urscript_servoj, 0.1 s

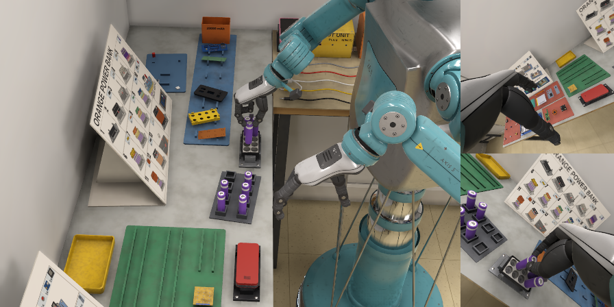R joints 37 27 -57 130 7 -109 71, 401 -118 935, 0 0 -100, 98 -19 0, 5, tips 16 32 124, 16 59 125, 7 44 65. L joints 11 83 27 124 82 -89 31, 394 409 1179, 0 0 -100, -100 0 0, 96, tips 15 12 123, 21 -106 124, 4 -106 125. Torso joints 350. Base. Camera 664 1145 1997, -12 -73 -67, -99 16 1
servoj([0.6438, 0.4785, -0.9891, 2.2699, 0.1290, -1.9059, 1.2329]) # right
rq_move(242) # right
set_thumb([0.016, 0.032, 0.124]) # right
set_index([0.016, 0.059, 0.125]) # right
set_middle([0.007, 0.044, 0.065]) # right
servoj([0.1850, 1.4427, 0.4724, 2.1666, 1.4319, -1.5585, 0.5336]) # left
rq_move(0) # left
set_thumb([0.015, 0.012, 0.123]) # left
set_index([0.021, -0.106, 0.124]) # left
set_middle([0.004, -0.106, 0.125]) # left
set_torso([0.350])
set_base([0.000, 0.000, 0.0000])

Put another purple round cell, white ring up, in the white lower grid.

servoj([0.6150, 0.5428, -0.9628, 2.2988, 0.1500, -1.8739, 1.2273]) # right
rq_move(255) # right
set_thumb([0.016, 0.045, 0.120]) # right
set_index([0.018, 0.046, 0.120]) # right
set_middle([0.007, 0.045, 0.063]) # right
servoj([0.1846, 1.4440, 0.4709, 2.1658, 1.4309, -1.5572, 0.5333]) # left
set_base([0.000, 0.000, -0.0001])
